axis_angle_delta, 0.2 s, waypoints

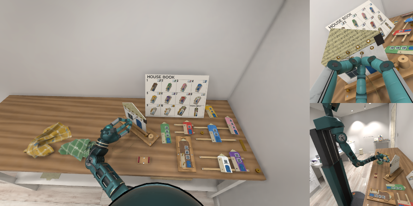R 527 157 159, 75 -65 -14, -42 -31 -85, 0, tips 0 -9 152, 7 4 152, -6 4 152. Base. Camera 110 2 755, 69 2 -72, 2 -100 0

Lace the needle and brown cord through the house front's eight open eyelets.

position: 1.1 -0.9 0.2; rotation: 0.64 0.77 0.00 5.3; thumb: 0.0 0.6 -0.3; index: -0.9 -0.5 -0.5; middle: 0.7 -0.5 -0.5
base: 0.0 0.0 0.0
